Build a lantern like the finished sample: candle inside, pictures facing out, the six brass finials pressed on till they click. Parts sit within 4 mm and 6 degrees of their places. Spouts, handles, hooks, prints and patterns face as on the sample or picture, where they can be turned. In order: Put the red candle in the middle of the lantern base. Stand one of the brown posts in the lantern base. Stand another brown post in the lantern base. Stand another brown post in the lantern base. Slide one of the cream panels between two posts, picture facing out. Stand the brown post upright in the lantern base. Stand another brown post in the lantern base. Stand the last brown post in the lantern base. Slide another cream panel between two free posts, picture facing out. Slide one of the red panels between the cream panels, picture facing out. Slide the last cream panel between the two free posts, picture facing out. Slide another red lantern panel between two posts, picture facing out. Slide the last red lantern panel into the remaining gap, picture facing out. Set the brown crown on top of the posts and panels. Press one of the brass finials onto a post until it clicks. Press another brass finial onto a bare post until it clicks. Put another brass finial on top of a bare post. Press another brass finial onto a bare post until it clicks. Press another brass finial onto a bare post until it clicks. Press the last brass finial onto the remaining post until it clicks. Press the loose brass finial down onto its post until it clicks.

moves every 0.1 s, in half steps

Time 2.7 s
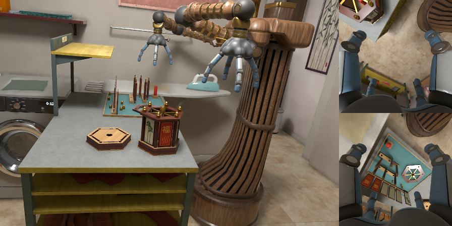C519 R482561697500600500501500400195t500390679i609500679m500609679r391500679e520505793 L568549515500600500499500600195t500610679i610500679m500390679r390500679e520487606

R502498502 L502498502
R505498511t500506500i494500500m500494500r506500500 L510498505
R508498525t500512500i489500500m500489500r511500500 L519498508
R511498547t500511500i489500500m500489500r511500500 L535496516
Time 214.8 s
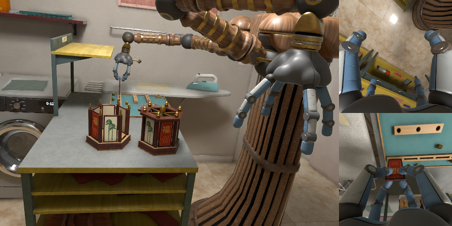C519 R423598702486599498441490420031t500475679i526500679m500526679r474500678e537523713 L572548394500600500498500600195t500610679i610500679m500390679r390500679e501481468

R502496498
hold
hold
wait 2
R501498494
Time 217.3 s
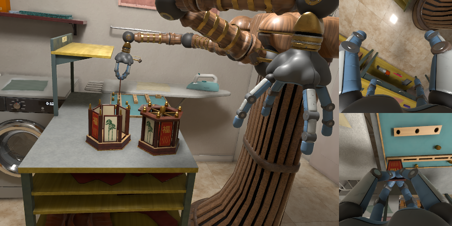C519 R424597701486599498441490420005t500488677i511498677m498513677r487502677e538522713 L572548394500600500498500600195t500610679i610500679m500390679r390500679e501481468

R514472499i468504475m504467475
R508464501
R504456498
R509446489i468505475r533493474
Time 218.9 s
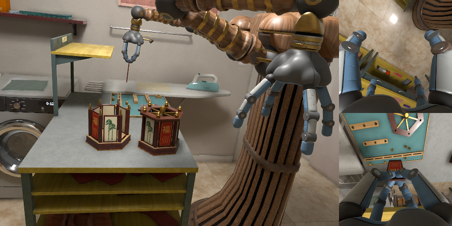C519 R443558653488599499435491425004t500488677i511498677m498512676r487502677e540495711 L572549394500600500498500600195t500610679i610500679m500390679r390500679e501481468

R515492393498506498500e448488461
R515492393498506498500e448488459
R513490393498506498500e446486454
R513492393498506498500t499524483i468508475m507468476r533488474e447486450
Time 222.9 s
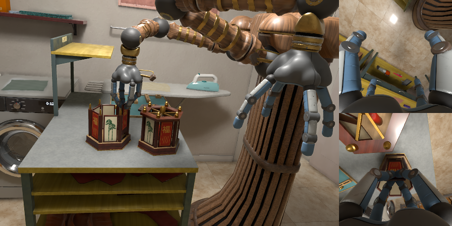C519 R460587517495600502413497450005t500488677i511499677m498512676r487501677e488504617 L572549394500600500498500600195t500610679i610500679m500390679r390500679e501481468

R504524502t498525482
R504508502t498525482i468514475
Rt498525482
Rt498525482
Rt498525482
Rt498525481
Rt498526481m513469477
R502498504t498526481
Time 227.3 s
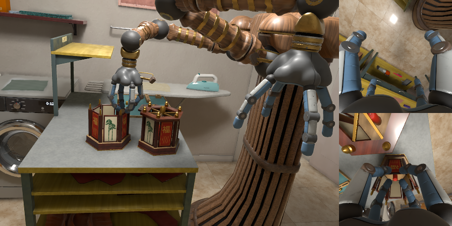C519 R460586517495600501413496451038t500471679i528500678m500528678r471500679e488505617 L572549394500600500498500600195t500610679i610500679m500390679r390500679e501481468

R508444525e506470521
R513460552500498500500e505478545
R516470578e509480573
R520484597500498498500e511488588
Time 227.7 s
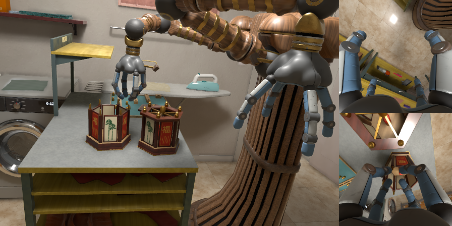C519 R462576527495600501413496450036t500472679i528500678m500528678r472500679e489498629 L572549394500600500498500600195t500610679i610500679m500390679r390500679e501481468

R526500603500496498500e515498594
R525514605500496498500e519506594
R524522605500496498500e523510593
R524526603e527514593
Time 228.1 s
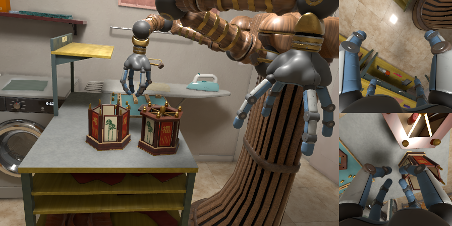C519 R467579550495600500415496448036t500472679i528500678m500528678r472500679e494497651 L572549394500600500498500600195t500610679i610500679m500390679r390500679e501481468

R524528601500498496500e529516587
R524530601502496496500e533516586
R524530603502496498500e538516582
R524530603500498498500e544516583
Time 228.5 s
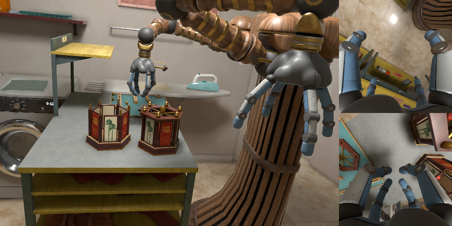C519 R472586573497600500416497445036t500472679i528500678m500528678r472500679e502500672 L572549394500600500498500600195t500610679i610500679m500390679r390500679e501481468

R524530601500498498500e548516581
R524528601500496498500e552516578
R526528601500496498500e558516578
R524530601e561516573
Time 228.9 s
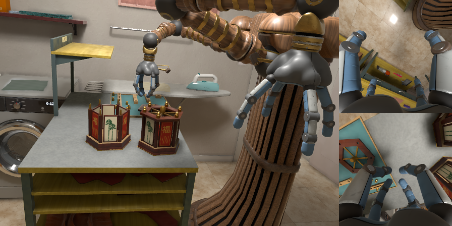C519 R477592595498600500418498443036t500472679i528500678m500528678r472500679e515503691 L572549394500600500498500600195t500610679i610500679m500390679r390500679e501481467

R524530601502498498500e563516569
R524530601500496498500e570516567
R524530601500496498500e572514562
R524528601e573514556
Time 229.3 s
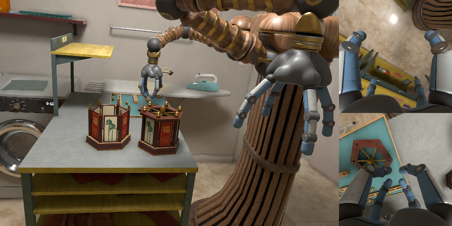C519 R481599618499600499419499441036t500472679i528500678m500528678r472500679e532506707 L572549394500600500498500600195t500610679i610500679m500390679r390500679e501481468

R524528599502498498500e573514552
R523528593502496498500e568512543
R520524580e563510537
R512522556e542510524
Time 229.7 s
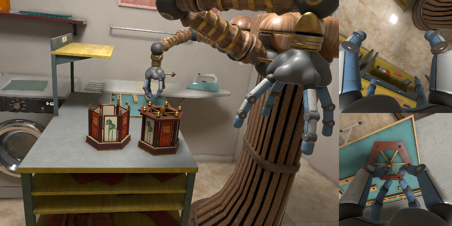C519 R486605636500600500420500440036t500472679i528500678m500528678r472500679e549509718 L573549394500600500498500600195t500610679i610500679m500390679r390500679e501481468

R507524529500500500500e517512510
R503516510
hold
hold
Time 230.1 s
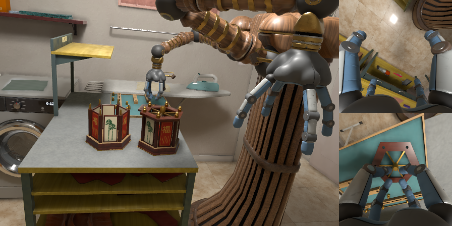C519 R487609643500600500420500439036t500472679i528500678m500528678r472500679e552511720 L572549394500600500498500600195t500610679i610500679m500390679r390500679e501481468

hold
hold
hold
R502500498
hold
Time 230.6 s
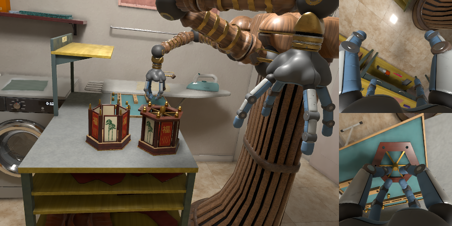C519 R487609642500600500420500440036t500472679i528500678m500528678r472500679e551511720 L572549394500600500498500600195t500610679i610500679m500390679r390500679e501481468

hold
R502508498
R502518498
R502530498
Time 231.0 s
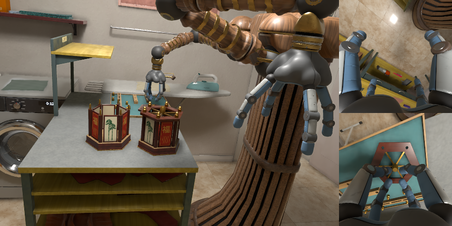C519 R487612642500600500420500440036t500472679i528500678m500528678r472500679e551512720 L572549394500600500498500600195t500610679i610500679m500390679r390500679e501481468

R502540498
R502544500502498500500
R502542500
R502532500e488518495
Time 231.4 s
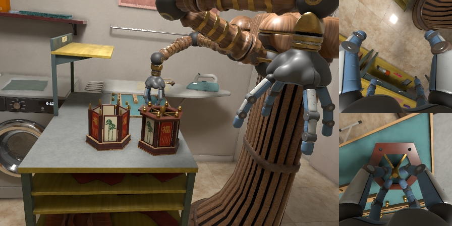C519 R487621642500600500421500439036t500472679i528500678m500528678r472500679e549519719 L572549394500600500498500600195t500610679i610500679m500390679r390500679e501481468

R504522500e490510495
R502510498
hold
R502498500
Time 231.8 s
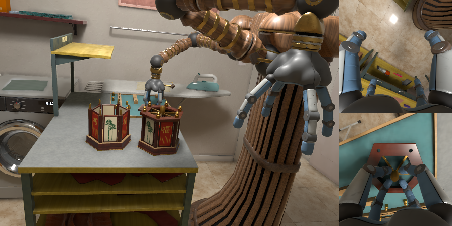C519 R487624642500600501421500439036t500472679i528500678m500528678r472500679e548520719 L572549394500600500498500600195t500610679i610500679m500390679r390500679e501481468

hold
Rt500503500i498500500m500498500r503500500
Rt500508500i492500500m500492500r509500500
Rt500512500i489500500m500489500r512500500
Rt500503498i496500498m500496498r505500497
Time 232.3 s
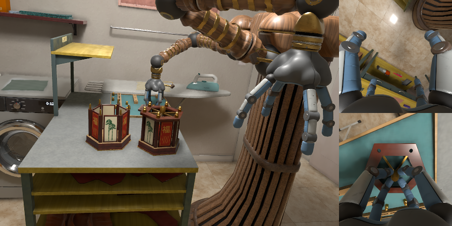C519 R487624642500600501421500439021t500480680i521500679m500520679r480501680e548520719 L572549394500600500498500600195t500610679i610500679m500390679r390500679e501481468

Rt500511493i485500491m500485491r517500490
Rt500520486i473500480m500472480r530499478
Rt500522486i469500479m500469479r532499478
Rt500517490i476500485m499477485r525499484
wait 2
